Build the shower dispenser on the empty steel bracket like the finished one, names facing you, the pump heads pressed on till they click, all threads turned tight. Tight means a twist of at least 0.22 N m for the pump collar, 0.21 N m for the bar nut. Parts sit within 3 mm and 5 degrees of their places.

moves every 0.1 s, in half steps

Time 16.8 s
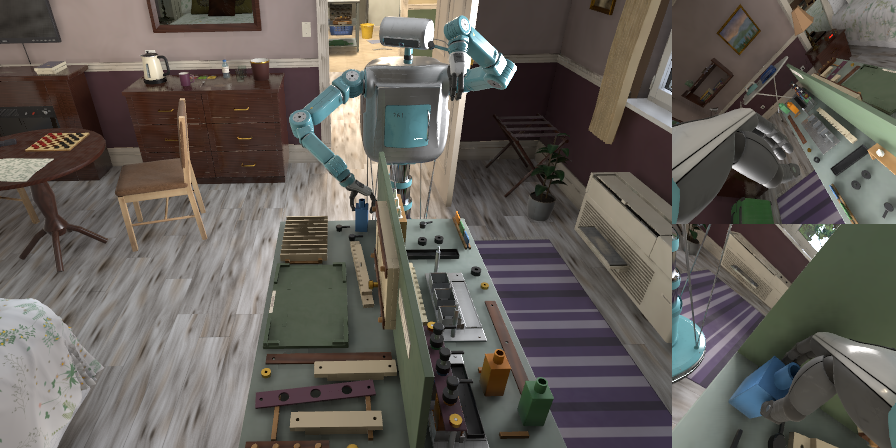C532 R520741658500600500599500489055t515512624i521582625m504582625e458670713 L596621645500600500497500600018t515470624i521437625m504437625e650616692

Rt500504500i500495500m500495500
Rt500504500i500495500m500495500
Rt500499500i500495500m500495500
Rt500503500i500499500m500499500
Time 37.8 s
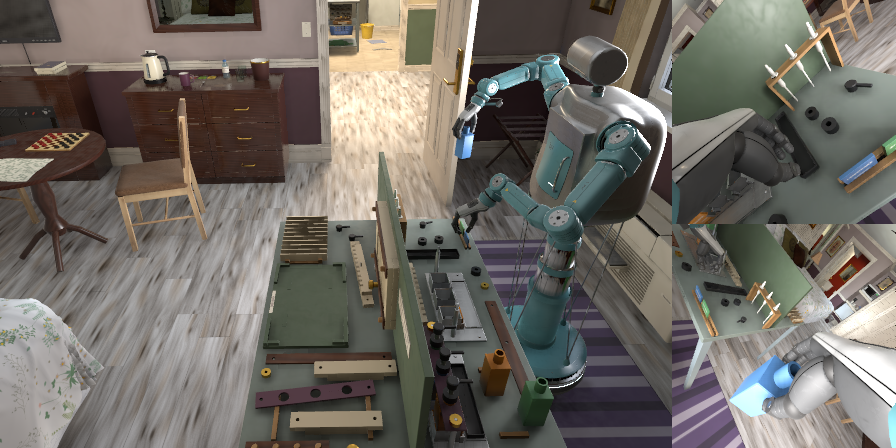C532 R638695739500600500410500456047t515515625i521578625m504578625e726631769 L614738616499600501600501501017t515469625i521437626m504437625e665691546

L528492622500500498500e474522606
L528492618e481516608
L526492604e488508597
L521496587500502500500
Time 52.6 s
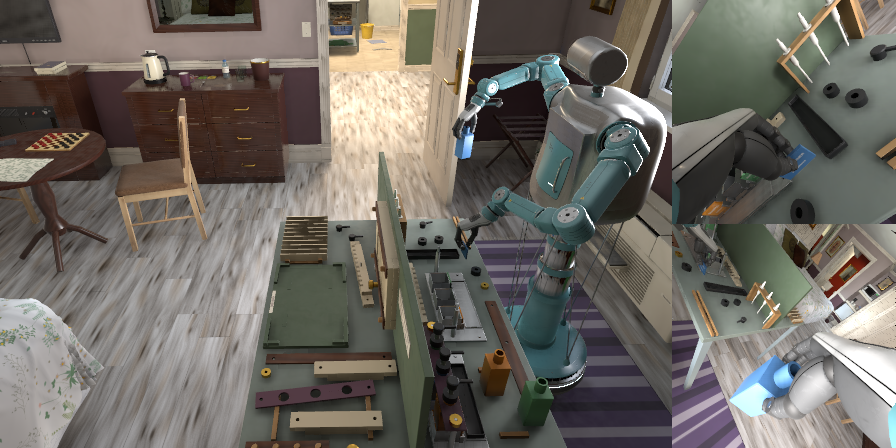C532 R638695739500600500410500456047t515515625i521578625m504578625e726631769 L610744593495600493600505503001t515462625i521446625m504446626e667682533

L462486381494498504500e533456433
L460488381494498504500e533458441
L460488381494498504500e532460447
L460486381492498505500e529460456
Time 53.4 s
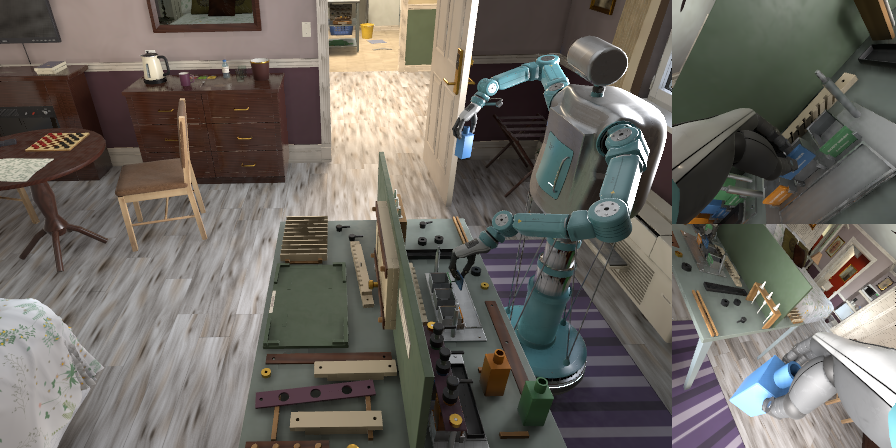C532 R638695739500600500410500456047t515515625i521578625m504578625e726631769 L594739545490598485599511504001t515462625i521446625m504446626e679667513

L489510461498500502500
L495516486
L498514496
L500508500
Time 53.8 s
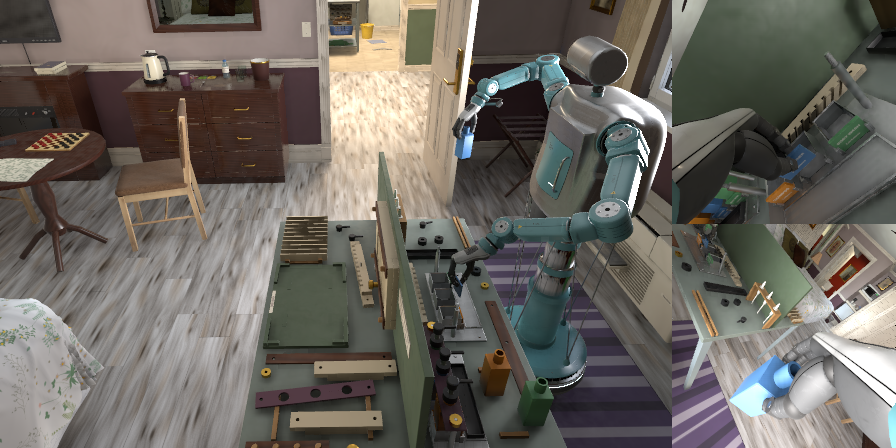C532 R637695739500600500410500456047t515515625i521578625m504578625e726631769 L593741541489598484599512504001t515462625i521446625m504446626e679667513

hold
hold
hold
L500510502496508504500
L500518504493514507500
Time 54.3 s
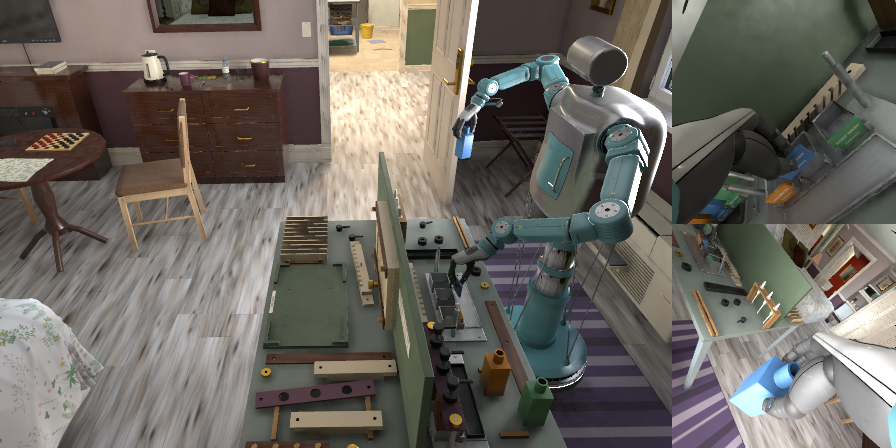C532 R637695739500600500410500456047t515515625i521578625m504578625e726631769 L593742541488598484599513502001t515462625i521446625m504446626e680668513

L498520502494510504500
L492516501
L492516501m500504498
L496516500
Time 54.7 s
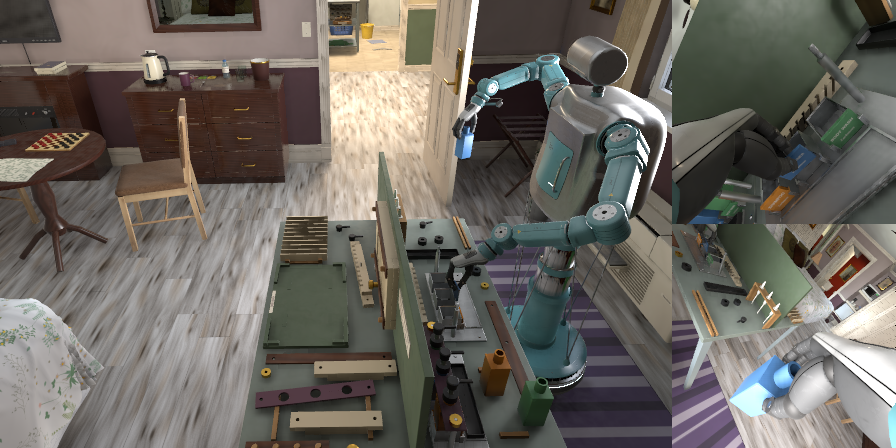C532 R638695739500600500410500456047t515515625i521578625m504578625e726631769 L592746542485597482599515497001t515462625i521446625m504446626e679670515

L498512500
L500508500500502500500
L500504504500508500500
L500500506500512500500
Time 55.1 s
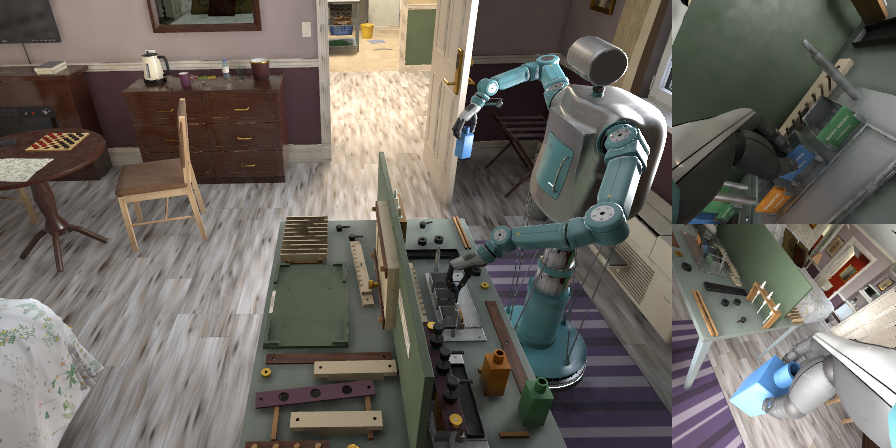C532 R638695739500600500410500456047t515515625i521578625m504578625e726631769 L592748542485597482599515495001t515462625i521446625m504446626e679671515

L498498504500510500500
L498500500502508500500
L498504496508506499500
L499508492514502497500
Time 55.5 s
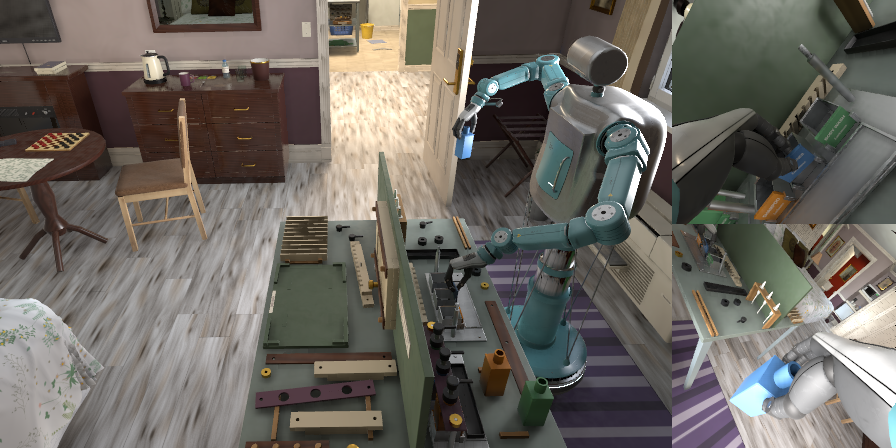C532 R638695739500600500410500456047t515515625i521578625m504578625e726631769 L592748542484598485598515489001t515462625i521445625m504447626e679670515

L497508492516500495500
L495508492515500493500
L496508494511496491500e484484503
L498506494507494489500
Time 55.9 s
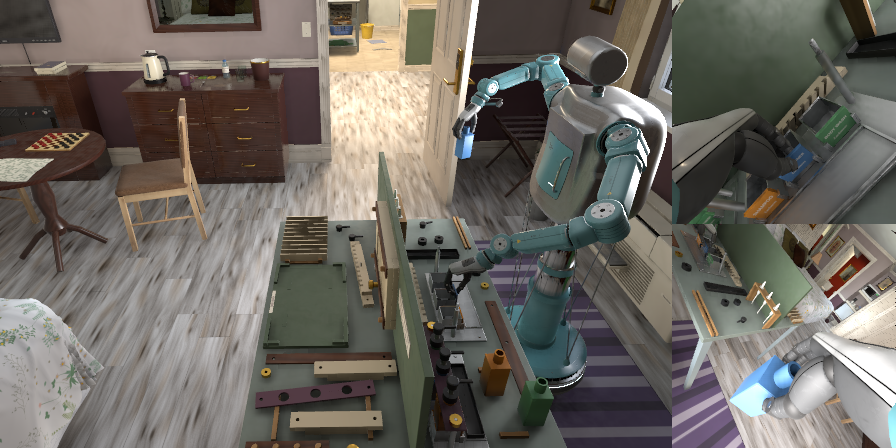C532 R638695739500600500410500456047t515515625i521578625m504578625e726631769 L591750541489599495599511491001t515462625i521445625m504447626e677668515

L498502496505496492500
hold
hold
hold
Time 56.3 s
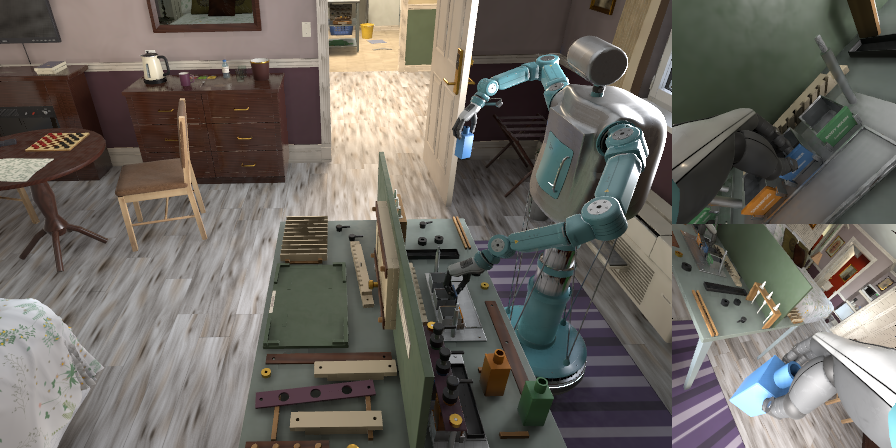C532 R638695739500600500410500456047t515515625i521578625m504578625e726631769 L591750541493600498600507493001t515462625i521445625m504447626e676667515

Lt500496499i500502499m500502499
Lt499500500i500501500m500501500
Lt500501500i500499500m500499500
Lt500502500i500498500m500498500
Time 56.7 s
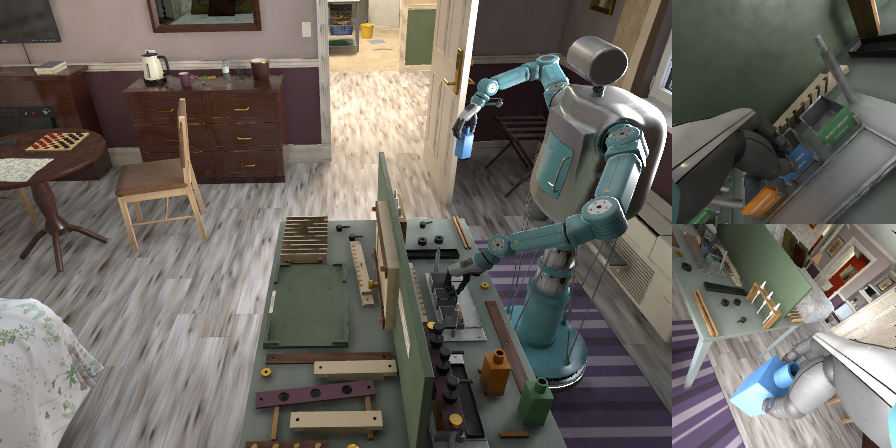C532 R638695739500600500410500456047t515515625i521578625m504578625e726631769 L591750541493600498600507493003t515463625i521445626m504446626e676667515

Lt500502500i500497500m500497500
Lt500503500i500497500m500497500
Lt500504500i500496500m500494500
hold
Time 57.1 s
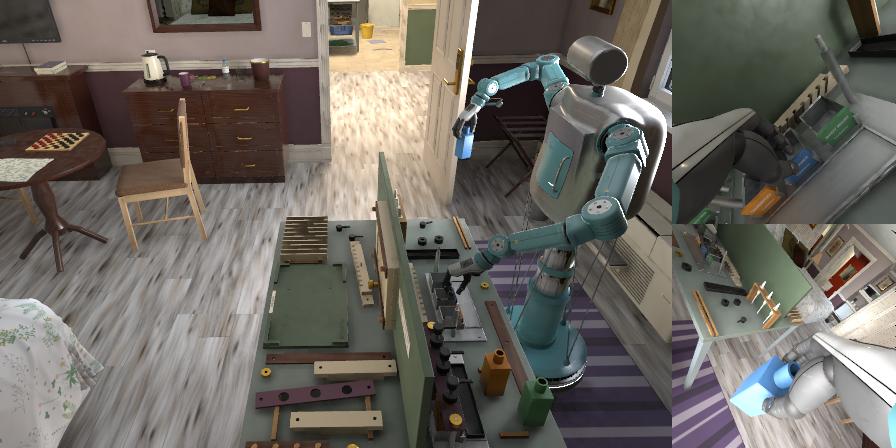C532 R638695739500600500410500456047t515515625i521578625m504578625e726631769 L591750541493600498600507493011t515467625i521441625m504441626e676667515

hold
hold
Li500499500
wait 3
R482498479502506500500 L504474502t500504500i500495500m500496500
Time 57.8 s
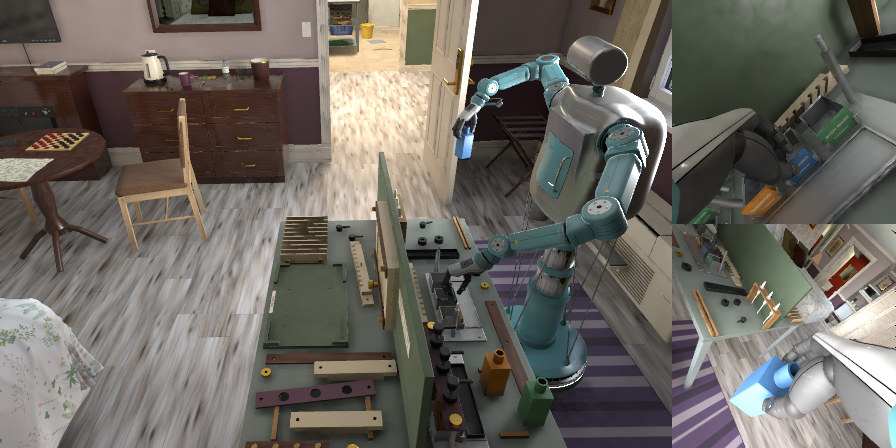C532 R637695739500600500410500457047t515515625i521578625m504578625e726631769 L591750541493600497600507493014t515468625i521439625m504439626e676667515

R462496455504512498500 L510446505500502502500t500510500i500490500m500490500
R442496428506518496500 L531424512500506504500t500515500i500485500m500485500
R427494412508524495500 L556414520502510506500t500518500i500483500m501482500
R420492402510526495500 L570406524505512508500t500515500i500486500m501486500
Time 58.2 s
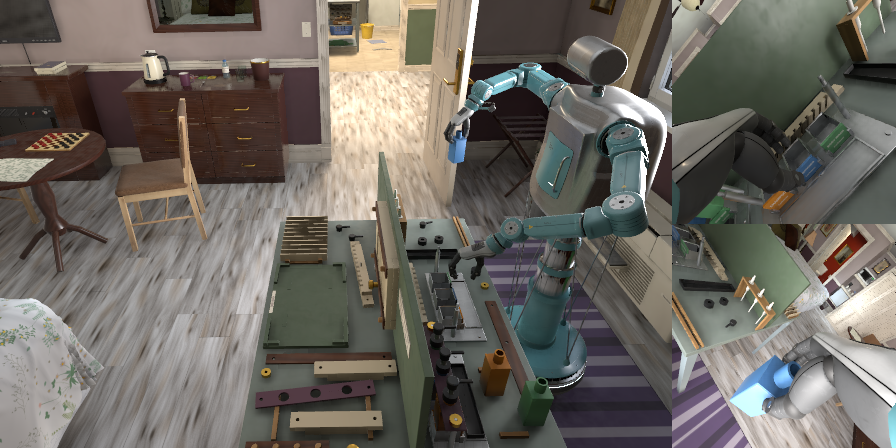C532 R626694726503600504406504468047t515515625i521578625m504578625e708639771 L598736543490599498599510489042t515481625i521424626m504424626e684659508

R418490400510528495500 L574402526505512510500m500491499
R416490400508528495500 L574404526503512508500
R420492402508526495500e345544424 L572406526505512508500
R431494413508524495500 L562418523504512506500
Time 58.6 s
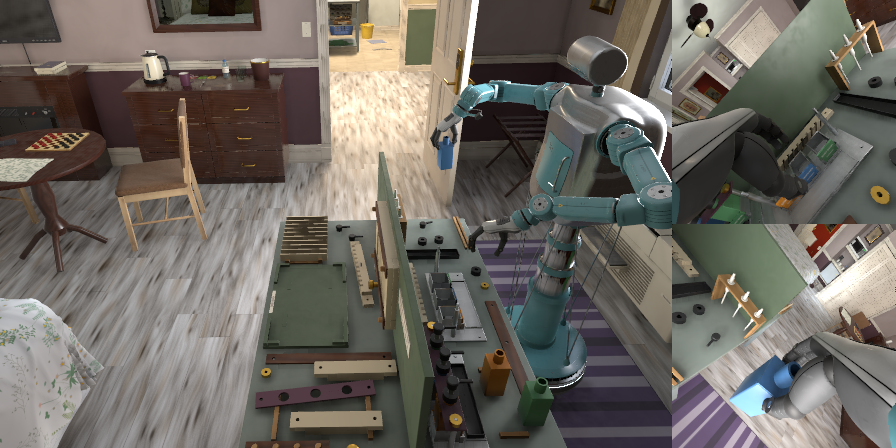C532 R607692703509599510401510490047t515515625i521578625m504578625e675653760 L615713549482598503596518480060t515491625i521416625m504415625e700649501

R442494428508520495500 L552434520502510506500
R462496451504512496500 L535456513502506504500
R478498470502506498500 L521472508502504502500
R487500485502504500500 L510486505
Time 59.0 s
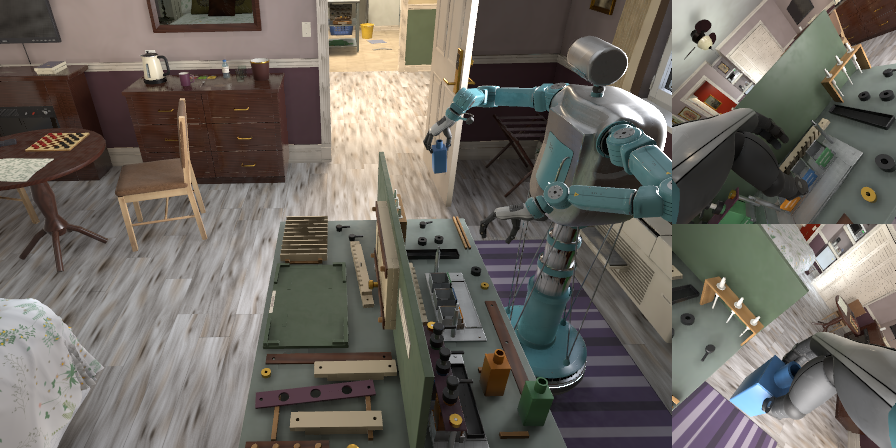C532 R600691693513598511401513499047t515515625i521578625m504578625e659655748 L621704552480598504595521477060t515491625i521416625m504415625e709644500

R493500493 L506492504
R498500496
hold
R500500500
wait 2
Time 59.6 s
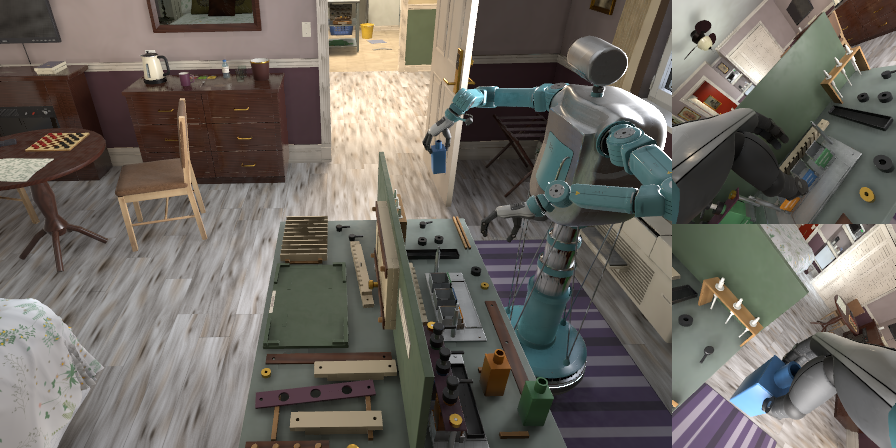C532 R599691693513598512401513499047t515515625i521578625m504578625e658655747 L622704552480598505595521476060t515491625i521416625m504415625e709643500

B501503500
B501510500
B502517500
B503524500
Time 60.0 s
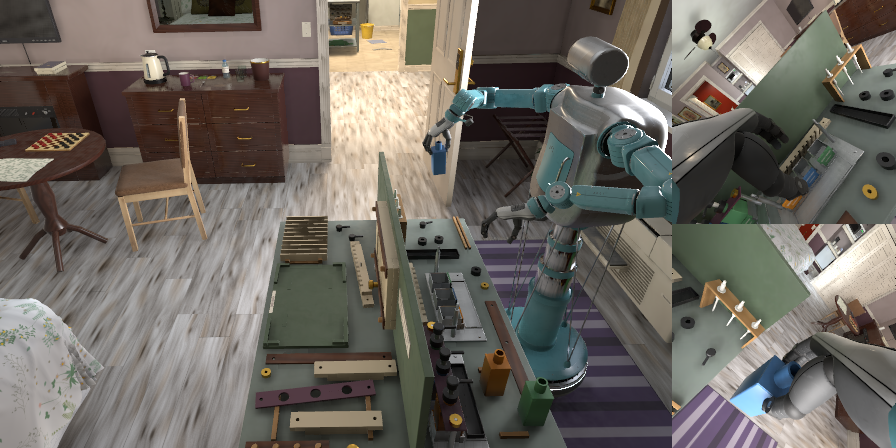C532 R599691689513598512401513499047t515515625i521578625m504578625e658655743 L621704549480598504595520476060t515491625i521416625m504415625e709643496

B505531500
B505538499
B506543499
B507548499
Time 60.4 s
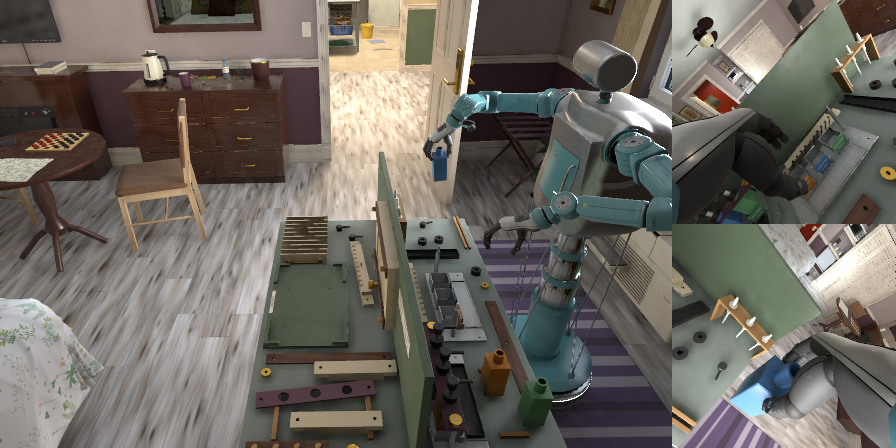C532 R597691673513598512401513500047t515515625i521578625m504578625e656655727 L619704533480598504595520476060t515491625i521416625m504415625e707643480

B508554499
B508558499
B508562500
B509565500
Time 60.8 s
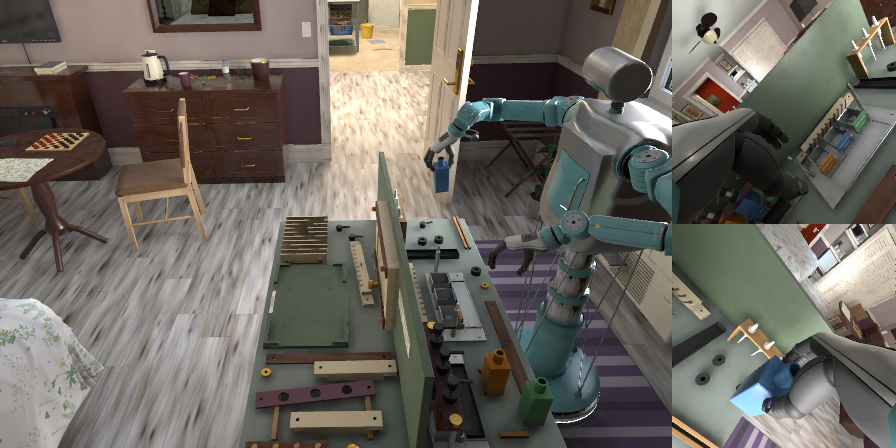C532 R594691648513598512401513500047t515515625i521578625m504578625e653655702 L616704508480598505595520476060t515491625i521416625m504415625e703643455

B509567499
B510569499
B510570499
B510570499
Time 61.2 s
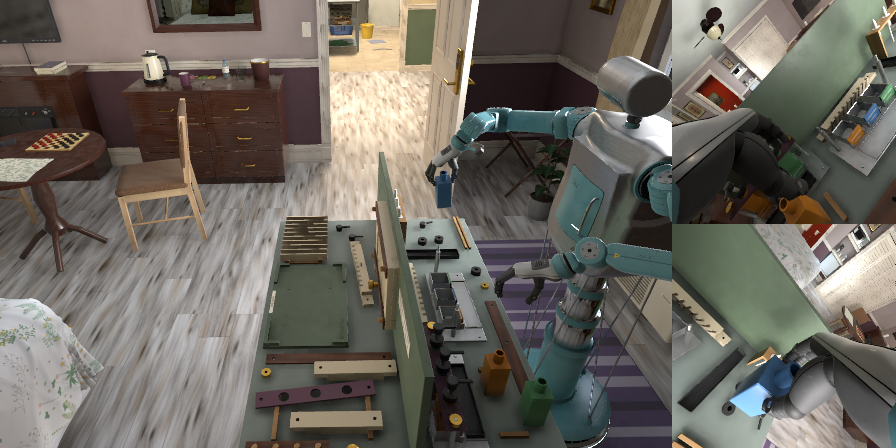C532 R590691618513598512401513500047t515515625i521578625m504578625e649655672 L612704477480598505595521476060t515491625i521416625m504415625e699643424

B509570499
B509569499
B509567499
B509565499
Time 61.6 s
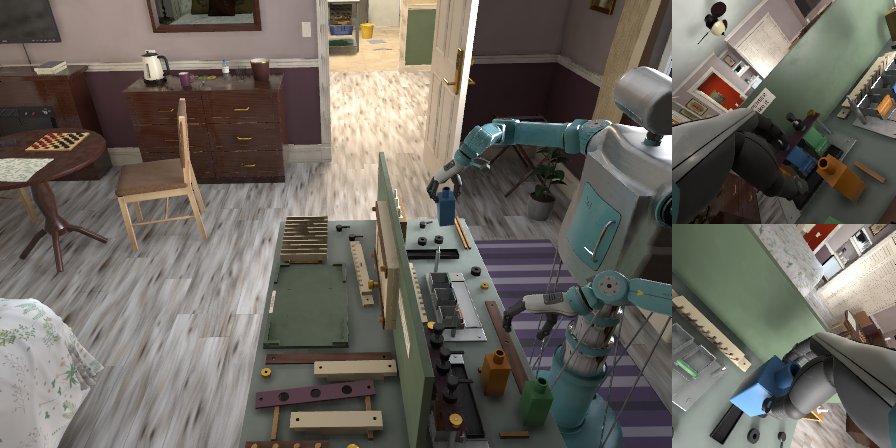C532 R587691591513598512401513500047t515515625i521578625m504578625e646655641 L608704451480598505595521476060t515491625i521416625m504415625e695643394

B509562499
B509558499
B508553500
B506549500
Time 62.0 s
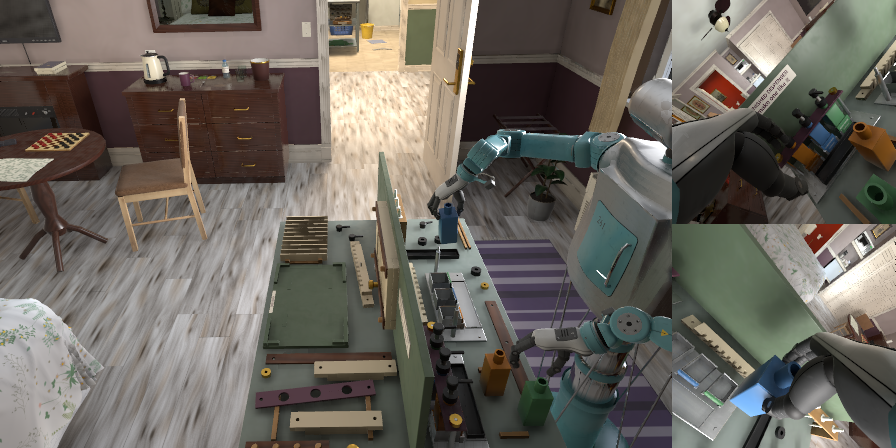C532 R583691562513598512401513501047t515515625i521578625m504578625e642655615 L604704421480598505595521475060t515491625i521416625m504415625e691643368

B506543499
B505537499
B504531500
B503525500
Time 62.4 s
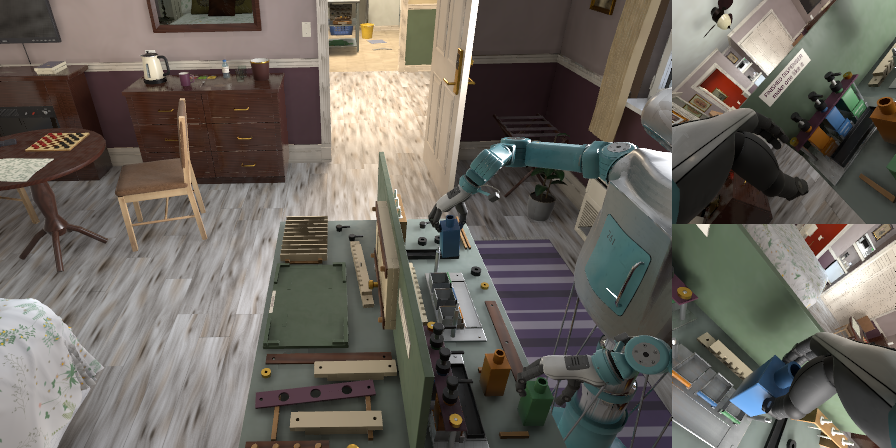C532 R581691545513598512401513501047t515515625i521578625m504578625e641655598 L602704404480598505595521475060t515491625i521416625m504415625e689643351

B503518500
B502510500
hold
hold
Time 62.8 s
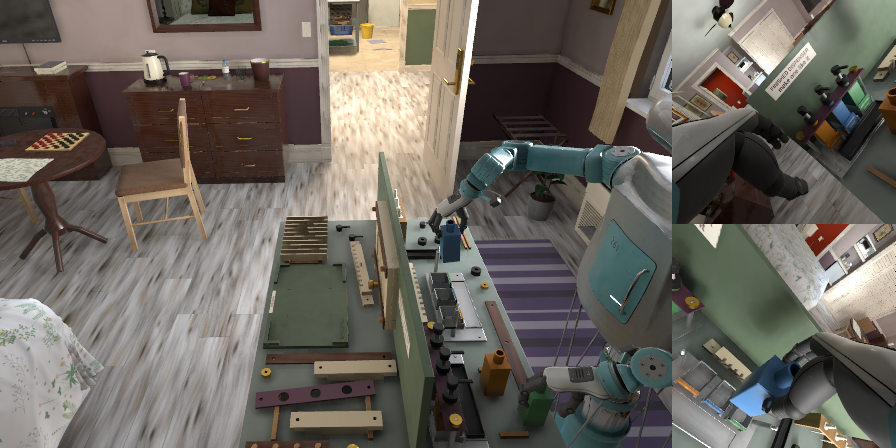C532 R580691539513598512401513501047t515515625i521578625m504578625e640655593 L601704399480598505595521475060t515491625i521416625m504415625e688643346

hold
Rt500512498i499492499m501496500
hold
hold
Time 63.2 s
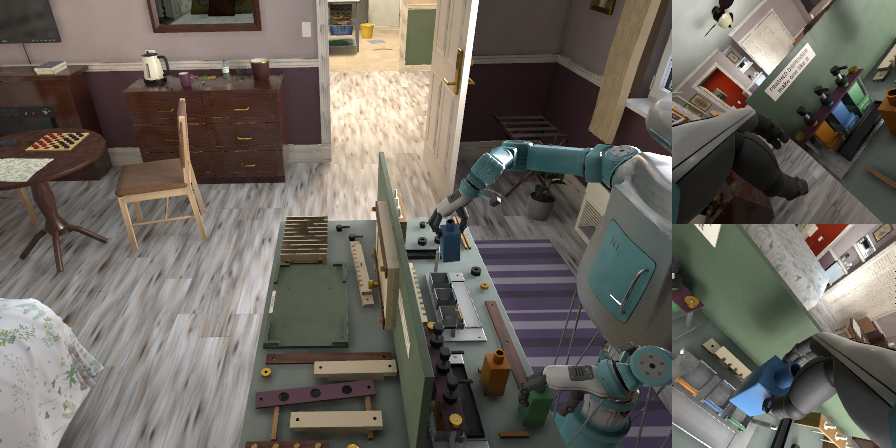C532 R580691540513598512401513501048t515515624i521578625m505578626e640655593 L601704399480598505595521475060t515491625i521416625m504415625e688643346

hold
R500526498
R499558494
R501590492
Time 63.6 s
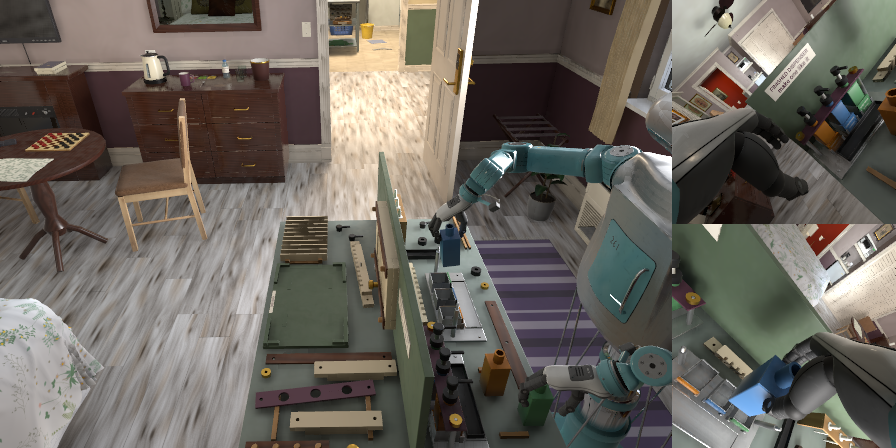C532 R580695540513598512401513501048t515515624i521578625m505578626e640657593 L601704399480598505595521475060t515491625i521416625m504415625e688643346

R501606492
R501604492
R499588492
R500560496
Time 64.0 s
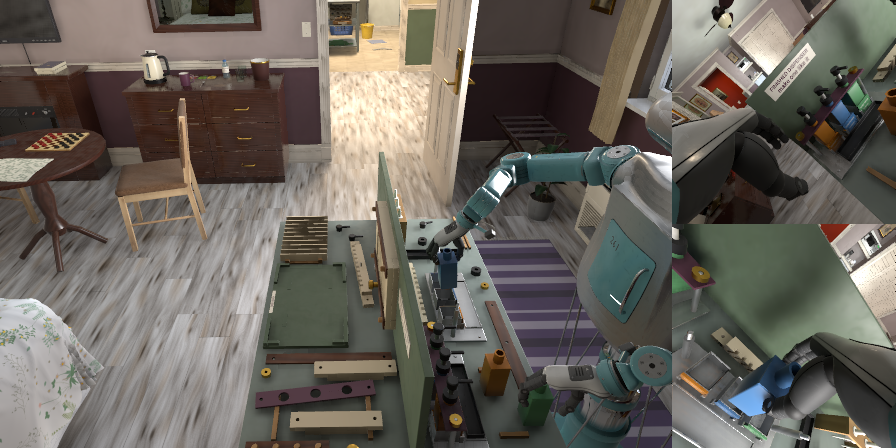C532 R580718538513598512401513501048t515516624i521578625m505578626e642667591 L601704399480598505595521475060t515491625i521416625m504415625e688643346

R500536498
R500518500
R500508500e500496502
R500504500
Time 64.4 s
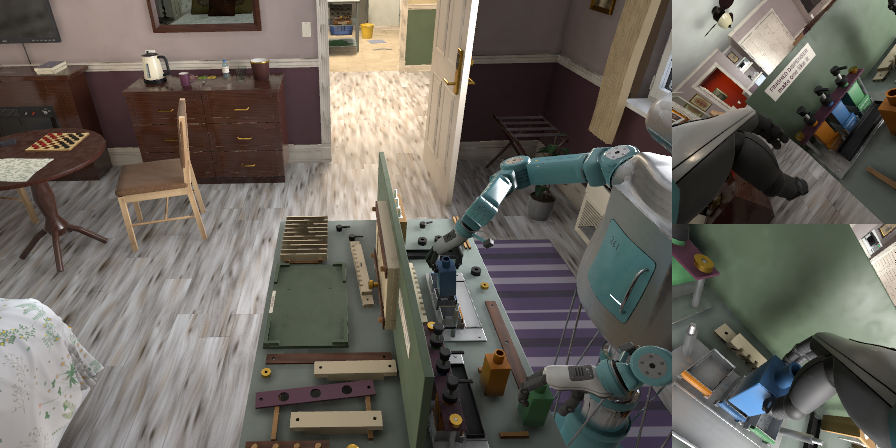C532 R580724538513598512401513501048t515515624i521578625m505578626e643669591 L601704399480598505595521475060t515491625i521416625m504415625e688643346

R500500500
hold
hold
R500506502502500502500
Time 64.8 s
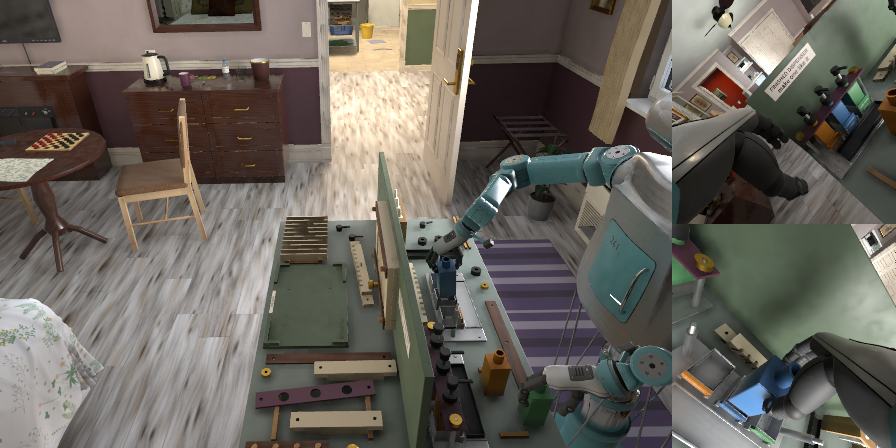C532 R580724538513598512401513501048t515516624i521578625m505578626e643668591 L601704399480598505595521475060t515491625i521416625m504415625e688643346

R500514504504500504500
R500520504
R500522502
R500514500
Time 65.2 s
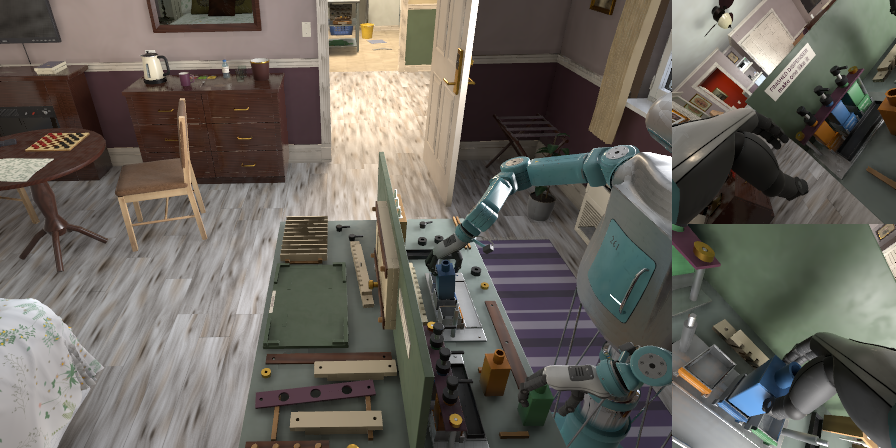C532 R580728538512598514401512501048t515515624i521578625m505578626e643670590 L601704399480598505595521475060t515491625i521416625m504415625e688643346

R498504498
R495500494
R493500493
R495500494
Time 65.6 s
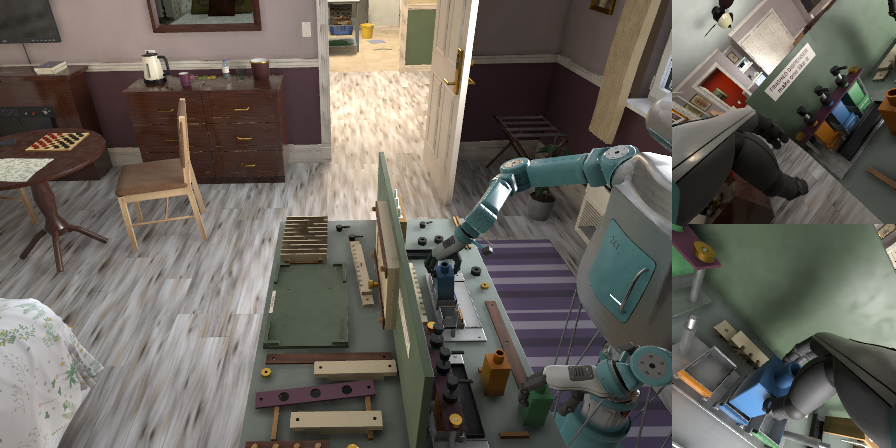C532 R579728537512598514401512501048t515515624i521577625m505578626e643671589 L601704399480598505595521475060t515491625i521416625m504415625e688643346

R500502500498500502500
R507508507493500507500
R511516513487500513500
R516528517485500515500t502513499m500495499
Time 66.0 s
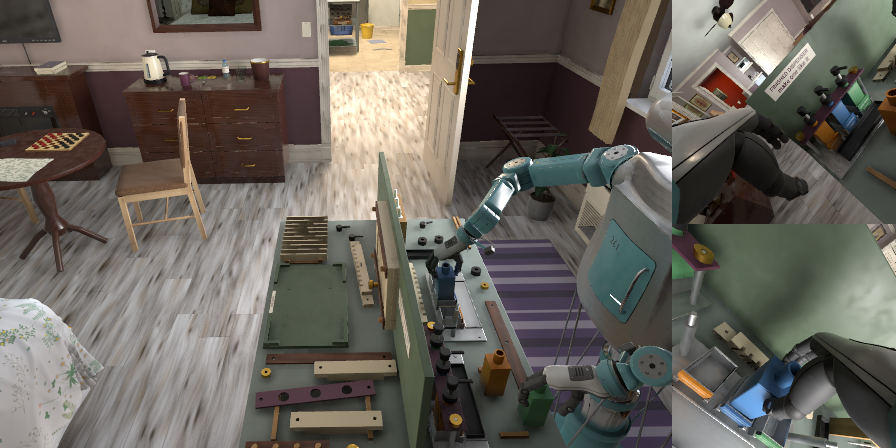C532 R581731539505600508400505500048t515515624i521577625m505578626e646671592 L601704399480598505595521475060t515491625i521416625m504415625e688643346

R516534517487500513500
R511536513491500509500
R507532505495500507500
R502522502
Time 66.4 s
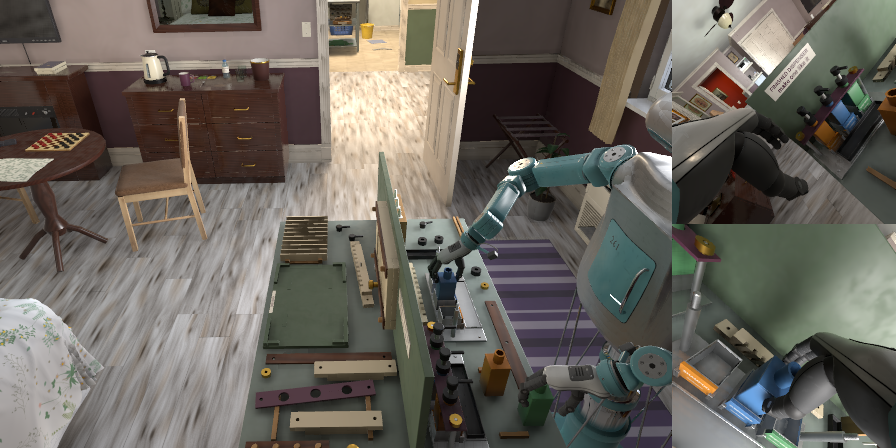C532 R583738541500600502400500500047t515515625i521577625m505578626e653674596 L601704399480598505595521475060t515491625i521416625m504415625e688643346

R500512500
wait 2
Rt501510499i500495500m500497500
Rt500503500i500498500m500499500
Rt500499500i500501500m500501500
R500502500t500499500i500501500m500501500
Rt500498500i500502500m500502500
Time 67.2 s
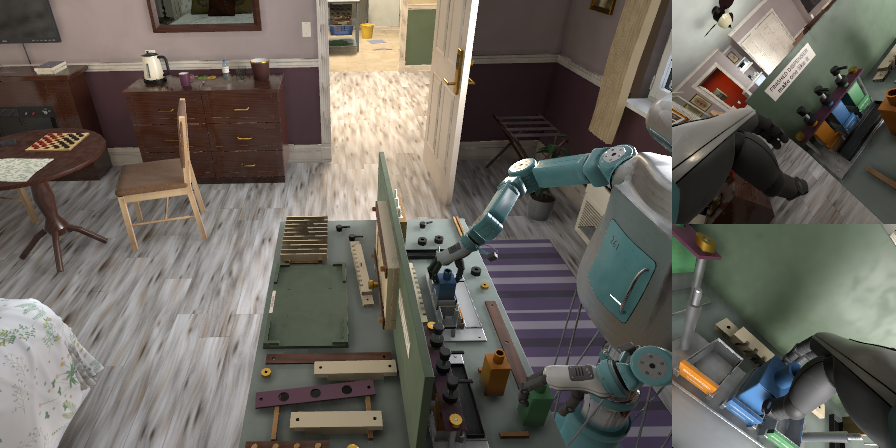C532 R583739541499600502400499500050t515514625i521579625m505579626e653675596 L601704399480598505595521475060t515491625i521416625m504415625e688643346

Rt500498500i500502500m500503500
Rt500494500i500505500m500506500
Rt500491500i500509500m500509500
Rm500507499
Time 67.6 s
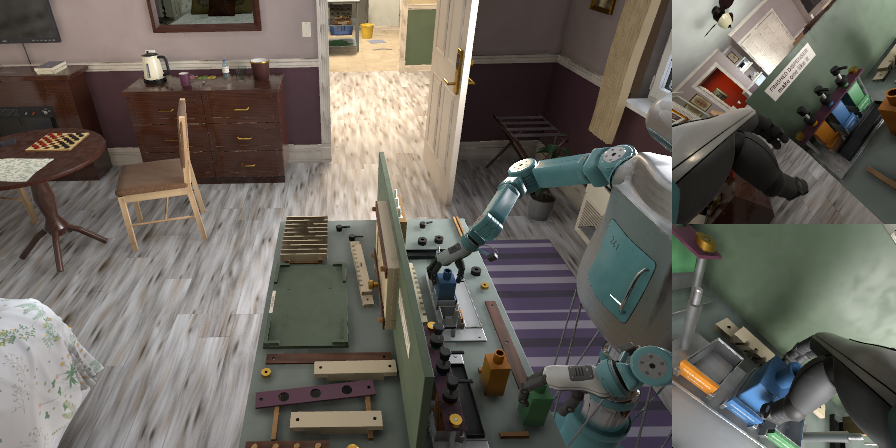C532 R583739541499600502400499500064t515507625i521586626m505587626e653675596 L601704399480598505595521475060t515491625i521416625m504415625e688643346

hold
Ri500502500
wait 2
Rm499500500
R500496500
R500474500
